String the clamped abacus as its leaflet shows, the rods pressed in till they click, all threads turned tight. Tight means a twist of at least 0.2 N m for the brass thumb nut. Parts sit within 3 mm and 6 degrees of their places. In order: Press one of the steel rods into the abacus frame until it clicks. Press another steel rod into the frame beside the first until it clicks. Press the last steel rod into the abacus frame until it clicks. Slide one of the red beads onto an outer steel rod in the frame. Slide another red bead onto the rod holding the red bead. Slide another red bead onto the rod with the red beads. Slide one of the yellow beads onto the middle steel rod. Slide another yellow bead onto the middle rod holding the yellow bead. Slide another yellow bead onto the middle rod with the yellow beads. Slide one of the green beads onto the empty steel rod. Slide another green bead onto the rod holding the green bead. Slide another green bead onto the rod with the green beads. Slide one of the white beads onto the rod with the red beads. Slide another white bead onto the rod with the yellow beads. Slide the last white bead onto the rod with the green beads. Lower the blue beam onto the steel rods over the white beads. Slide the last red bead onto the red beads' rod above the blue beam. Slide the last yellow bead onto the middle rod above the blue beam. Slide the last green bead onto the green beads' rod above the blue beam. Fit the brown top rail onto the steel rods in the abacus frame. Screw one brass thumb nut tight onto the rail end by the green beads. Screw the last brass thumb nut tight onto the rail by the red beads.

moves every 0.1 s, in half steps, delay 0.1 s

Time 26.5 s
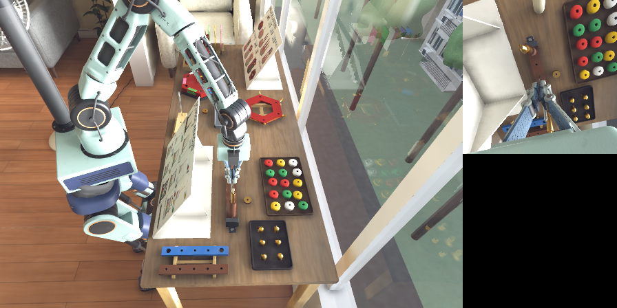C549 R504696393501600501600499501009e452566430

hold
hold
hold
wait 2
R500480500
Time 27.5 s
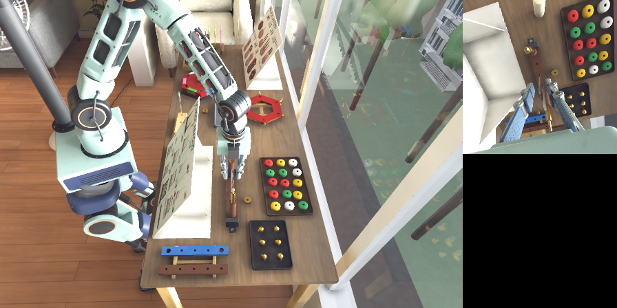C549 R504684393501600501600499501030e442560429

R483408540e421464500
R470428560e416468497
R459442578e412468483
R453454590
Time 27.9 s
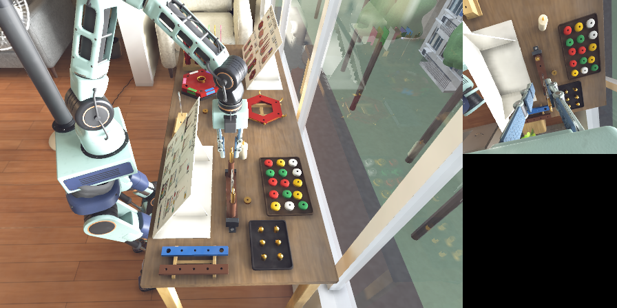C549 R500667401501600501600499501030e429554428

R453462592
R453470592
R450474594500500502500
R450478596
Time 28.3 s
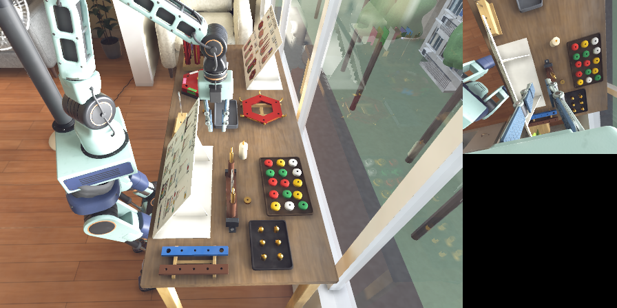C549 R490659421501600501600499501030e412549419

R450482596
R451486592
R450490594
R448494597
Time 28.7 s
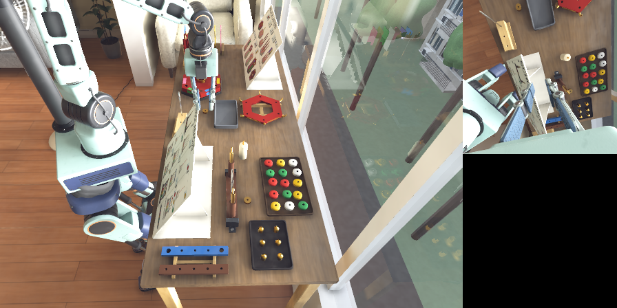C549 R478654444501600500600499501030e405548412

R448498599
R448502599
R452508594500500500500
R452516594
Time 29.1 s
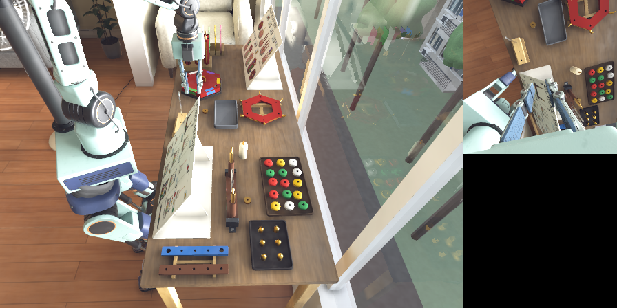C549 R468654463501600500600499501030e405548415

R450522596
R451532592502500502500
R454544585
R461560576
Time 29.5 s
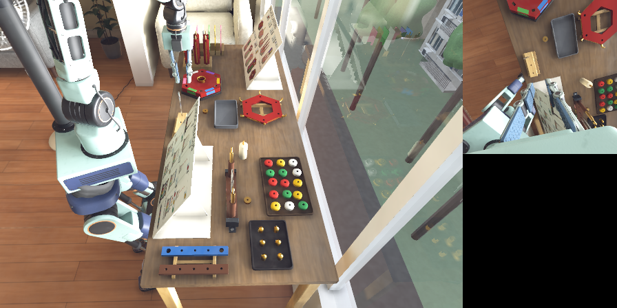C549 R456660486501600499600499501030e407549429

R468572562e501518577
R481570540
R489562520
R497538507
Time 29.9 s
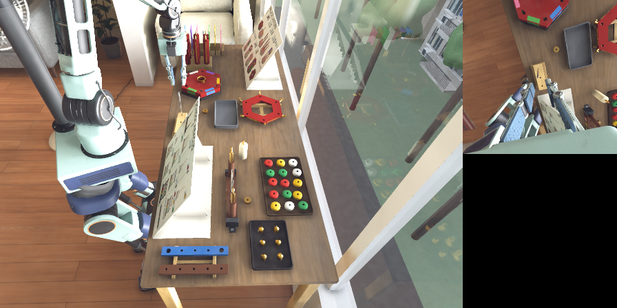C549 R450674498500600499600500501030e408553444

R498518502
hold
hold
hold
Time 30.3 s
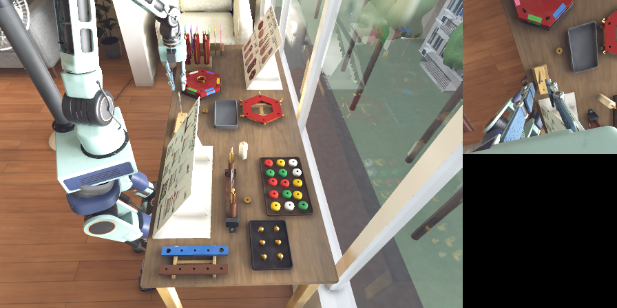C549 R449678499500600500600500501030e408554445

hold
hold
R500514500
R500532500502500500500
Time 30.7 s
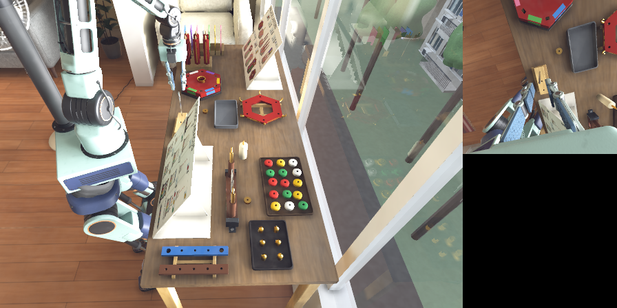C549 R450679499500600500600500501030e408554446

R500552500
R500566500
R500566500
R500556498
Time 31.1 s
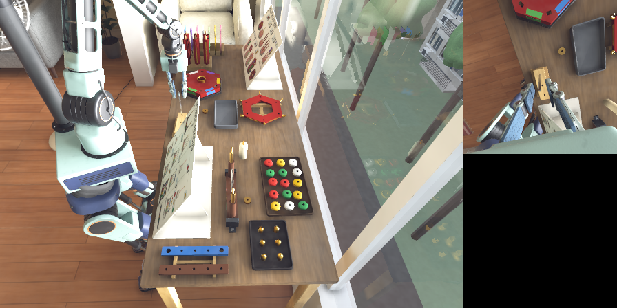C549 R450690499500600501600500501030e410557452

R500534498
R500516500
hold
hold
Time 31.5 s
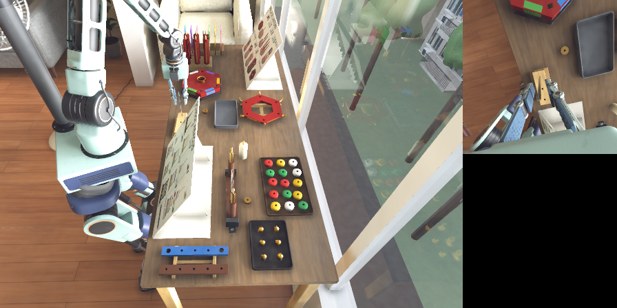C549 R450697499500600501600500501030e413560457

R500500500500500500470
R500500500
hold
hold
hold
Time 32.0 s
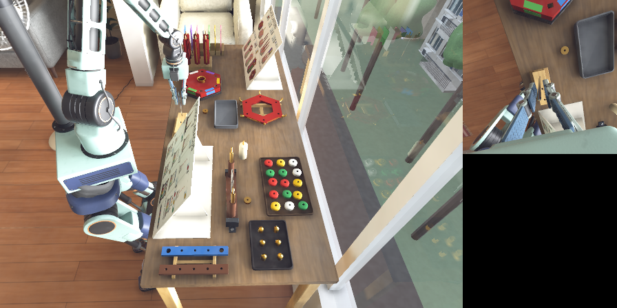C549 R450697499500600501600500501006e413560457

hold
hold
hold
R500480500
